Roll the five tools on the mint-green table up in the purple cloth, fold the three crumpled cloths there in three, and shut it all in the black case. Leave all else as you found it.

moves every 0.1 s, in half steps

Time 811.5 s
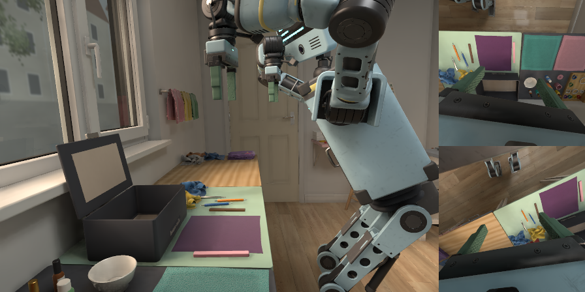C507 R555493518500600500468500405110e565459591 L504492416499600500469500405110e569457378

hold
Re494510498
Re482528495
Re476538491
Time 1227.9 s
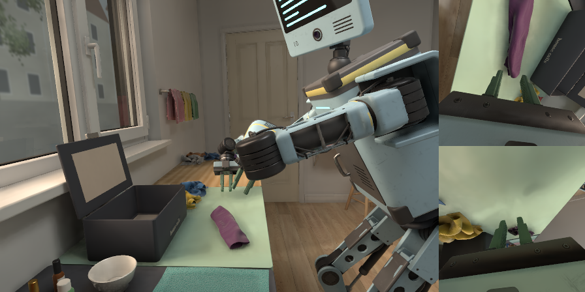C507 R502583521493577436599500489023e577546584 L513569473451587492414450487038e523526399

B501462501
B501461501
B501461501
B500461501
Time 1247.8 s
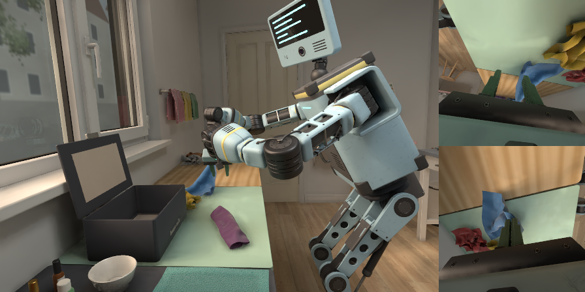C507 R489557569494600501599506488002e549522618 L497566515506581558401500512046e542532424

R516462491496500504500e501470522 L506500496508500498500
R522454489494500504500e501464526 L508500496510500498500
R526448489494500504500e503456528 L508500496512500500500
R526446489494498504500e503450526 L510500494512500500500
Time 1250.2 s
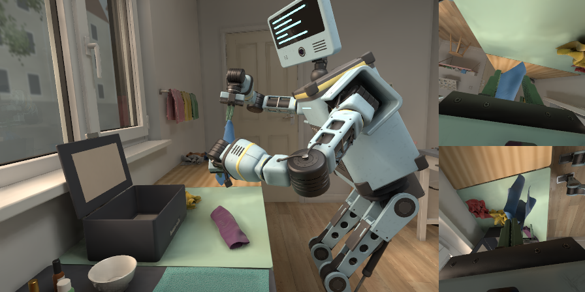C507 R510512559478596485597521488002e552492630 L504566511510557582401500512046e555541413

hold
hold
hold
hold
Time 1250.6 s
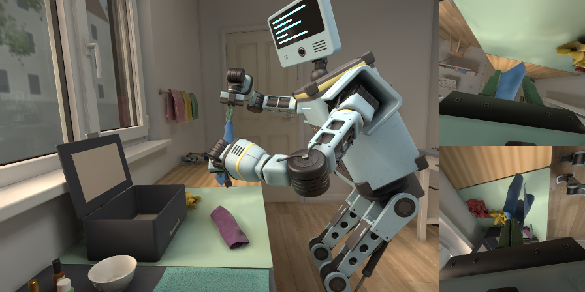C507 R510512559478596485597521488002e552492630 L504566511510557582401500512046e555541413

hold
hold
hold
hold
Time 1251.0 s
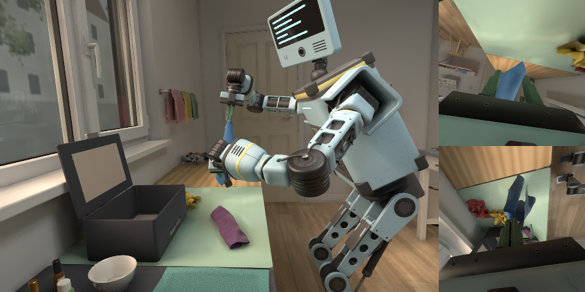C507 R510512559478596485597521488002e552492630 L504566511510557582401500512046e555541413

hold
hold
hold
hold
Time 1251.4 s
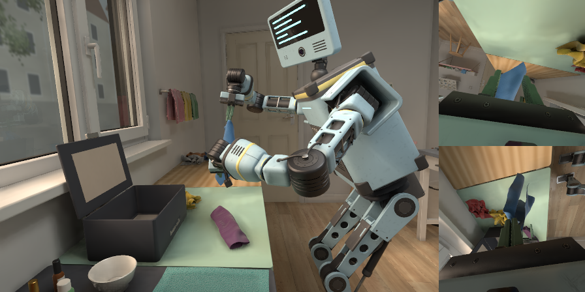C507 R510512559478596485597521488002e552492630 L504566511510557582401500512046e555541413

hold
hold
hold
hold
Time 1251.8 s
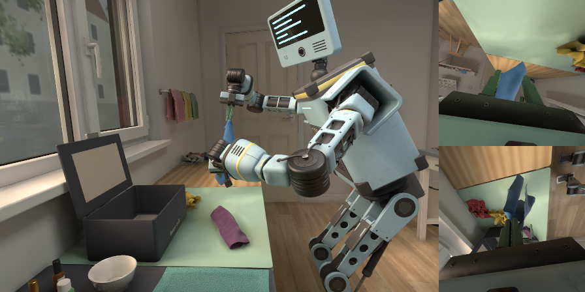C507 R510512559478596485597521488002e552492630 L504566511510557582401500512046e555541413

hold
hold
hold
hold
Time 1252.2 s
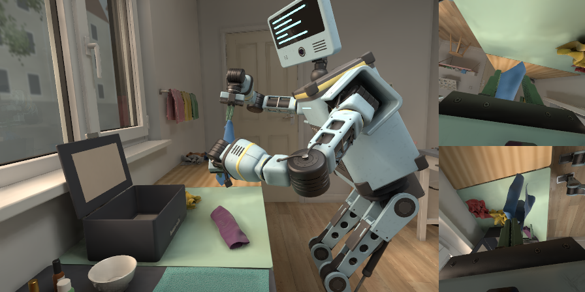C507 R510512559478596485597521488002e552492630 L504566511510557582401500512046e555541413

hold
hold
hold
hold
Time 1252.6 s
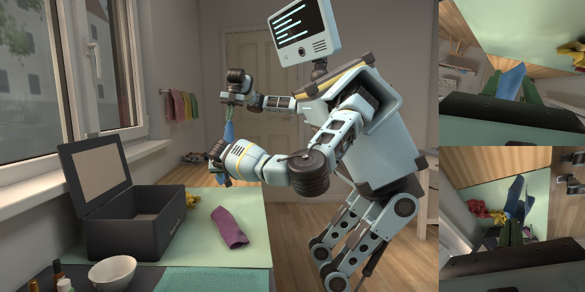C507 R510512559478596485597521488002e552492630 L504566511510557582401500512046e555541413

hold
hold
hold
R500500500498506500500 L504500502500498500500
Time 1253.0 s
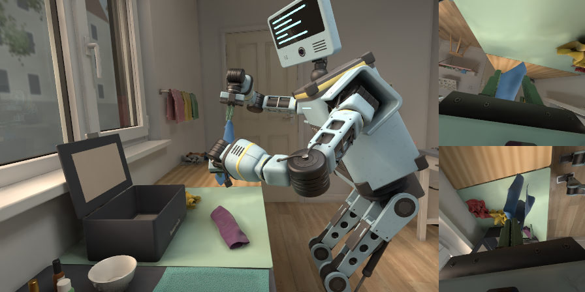C507 R510512559478596485597521488002e552492630 L504566511510557582401500512046e555541413

R498500500496514498500 L508500504502494500500
R496500500494522496500 L512498506502490500500
R496498500494528496500 L514498507502488500500
R496498500494532496500 L516498507504486500500
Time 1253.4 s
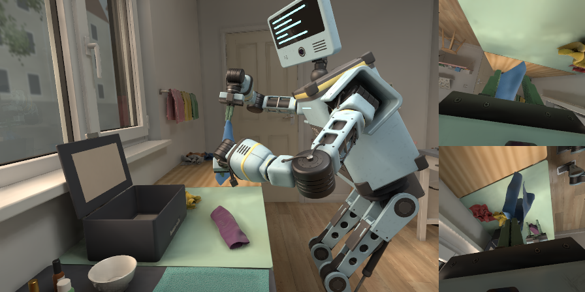C507 R509512559477596485594517470002e552492630 L507565512503556583400500504046e558541411

R496498500492534494500 L516498509504484500500
R496500500492536494500 L516496509504484500500
R496500502492536494500 L516498509504486500500
R496500502492534494500 L514498509504486502500
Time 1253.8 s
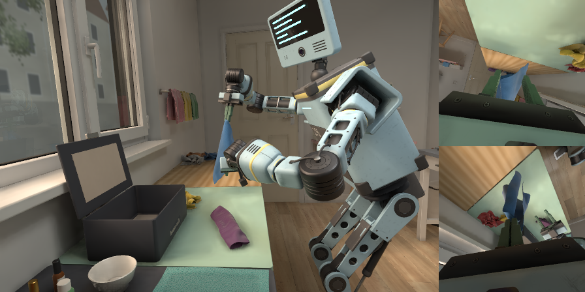C507 R508512559478596485583511446002e552492630 L510565514493553584400500492046e561542408

R496500500492534494500 L514498509504484502500
R496500500492534494500e502492500 L514498509504484500500e514494487
R496498500492536494500 L514496507504486500500
R496498500492536494500 L514496507504486500500
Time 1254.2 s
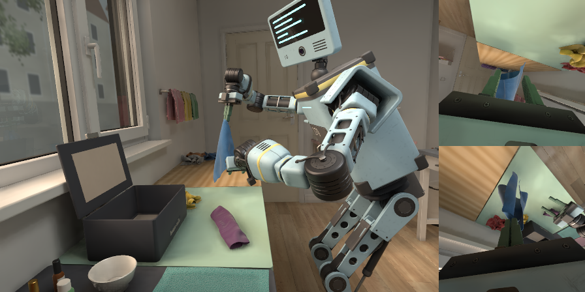C507 R507512559478596485566504425002e552491630 L513564516483551585402499481046e564541405

R496502500492534494500 L514500509504486500500
R496500500492534496500 L512498510504486500500
R496498502492536494500 L512496510504484500500
R496498502492534494500 L510496510504484502500
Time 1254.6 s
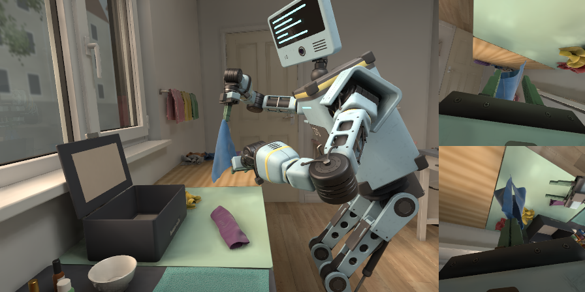C507 R506512560478596485545496411002e552491630 L516563518474548584405500470046e567543404

R496500500492534494500 L508496510504486502500
R496502500494534494500 L508496510502486500500
R496500500494536494500 L510498510502486500500
R496500500492536496500 L508498508502484502500
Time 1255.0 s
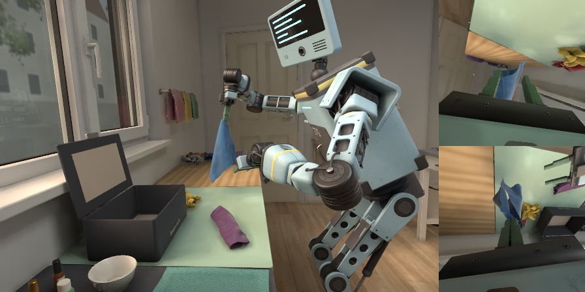C507 R505512560478596485520490403002e551492629 L518563520465546581408500460046e570548406

R496500500492534496500 L508498508500484502500
R494500500492534494500e500494500 L508496510500486502500e511526516
R494500500492534494500 L508496510502486500500e511526518
R496500500492536494500 L506498508502484500500e515530519
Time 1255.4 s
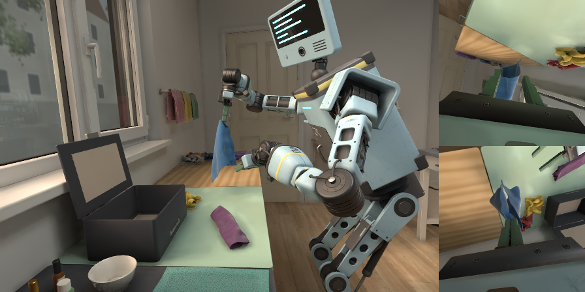C507 R504512560478596485494483402002e551491629 L520562522455545577414500450046e573554409

R496498502492536494500 L506496508502484502500
R496498502492534494500 L506496510502486502500
R496500500492534496500 L506498510502486502500
R496502500492536494500 L506498508500484502500
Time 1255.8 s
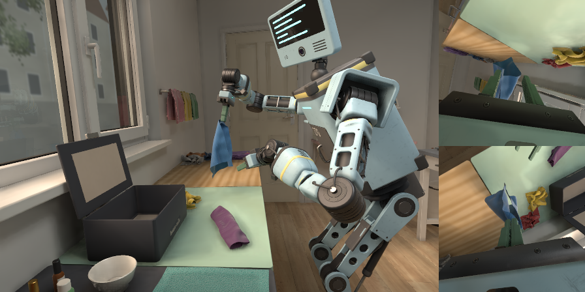C507 R503512560478596485471479407002e551491629 L521561523447544573419500442046e577561415

R496500500492534494500 L506496508500484500500
R496500500494530496500 L504496508502486500500
R496500500494526496500 L502498506502488502500
R496500500496520496500 L502498504500492502500
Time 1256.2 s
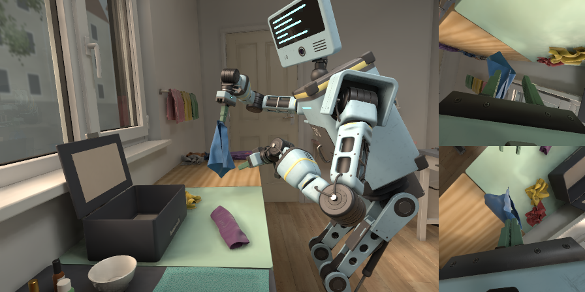C507 R503512560478596485450475417002e551491628 L522561525439543567426500433046e580567421

R498500500496514498500 L502498504500496500500
hold
R500500500500502500500 L500502500500498500500
hold
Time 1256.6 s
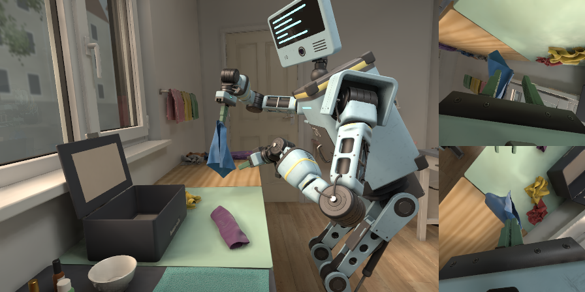C507 R502512560478596485445475421002e551492628 L522561525438543566427500431046e581568423

L500500500
hold
hold
hold
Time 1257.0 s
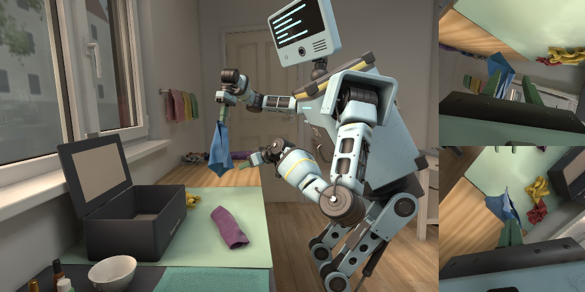C507 R502512560478596485445475421002e551492628 L522561525438543566427500431046e581568423

hold
hold
hold
hold
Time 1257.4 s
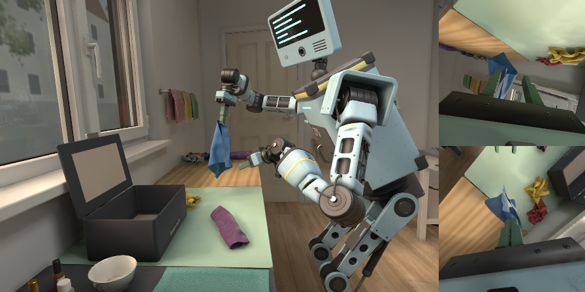C507 R502512560478596485445475421002e551492628 L522561525438543566427500431046e581568423

hold
hold
hold
hold
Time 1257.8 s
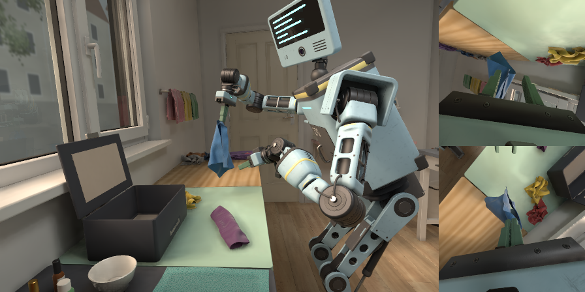C507 R502512560478596485445475421002e551492628 L522561525438543566427500431046e581568423

hold
hold
hold
hold
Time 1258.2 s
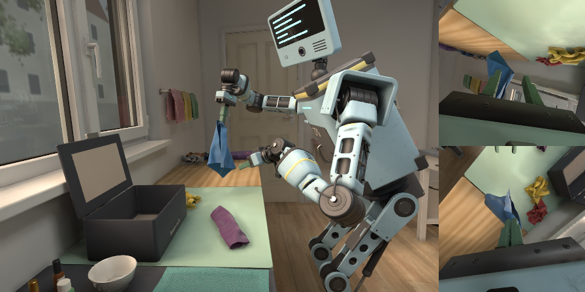C507 R502512560478596485445475421002e551492628 L522561525438543566427500431046e581568423

hold
hold
hold
hold
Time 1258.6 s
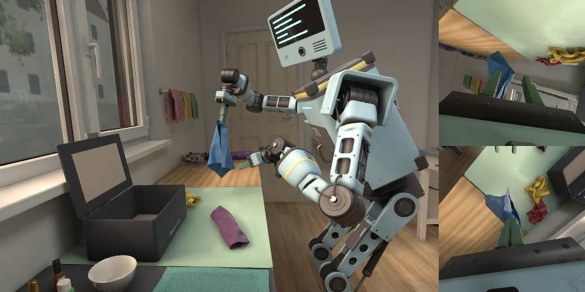C507 R502512560478596485445475421002e551492628 L522561525438543566427500431046e581568423

hold
hold
hold
hold
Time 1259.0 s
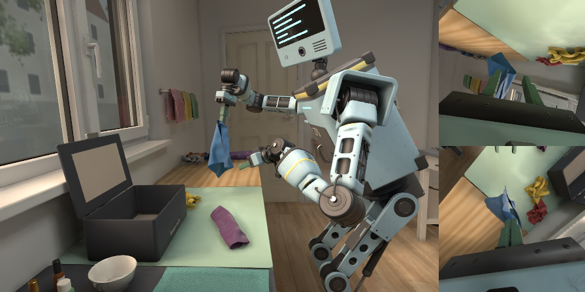C507 R502512560478596485445475421002e551492628 L522561525438543566427500431046e581568423

hold
hold
hold
hold
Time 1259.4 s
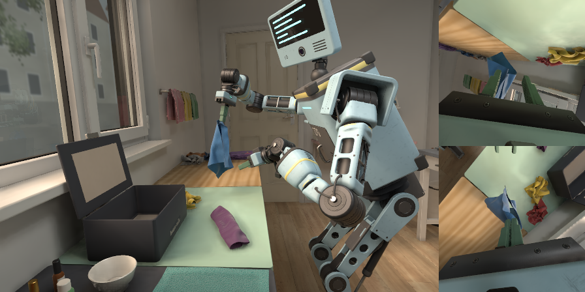C507 R502512560478596485445475421002e551492628 L522561525438543566427500431046e581568423

hold
hold
hold
hold
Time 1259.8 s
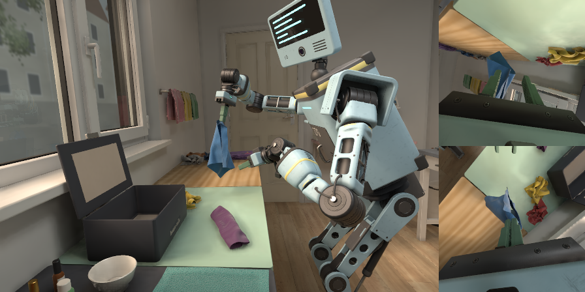C507 R502512560478596485445475421002e551492628 L522561525438543566427500431046e581568423

hold
hold
hold
hold
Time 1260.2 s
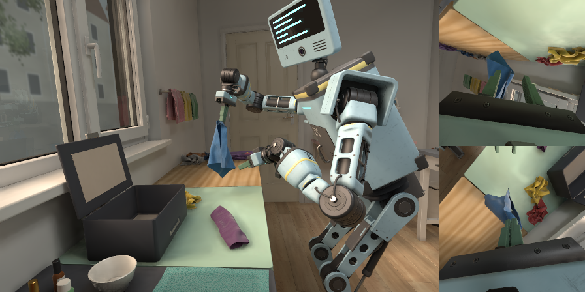C507 R502512560478596485445475421002e551492628 L522561525438543566427500431046e581568423

L498500502500502500497
L492496506500504500500
L486492513500506500497
L477488521500510500500
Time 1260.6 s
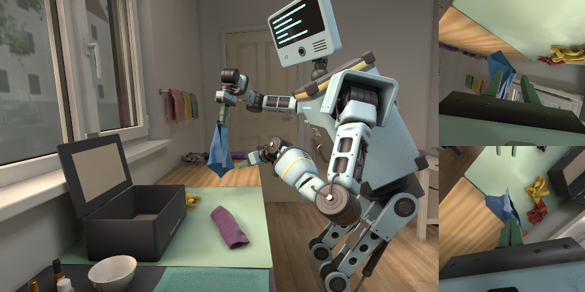C507 R502512560478596485445475421002e551492628 L520559527440542568425500434040e578567423

L469486527500514500495
L465484529500516500500
L463484531500518500496
L463482531500518500500
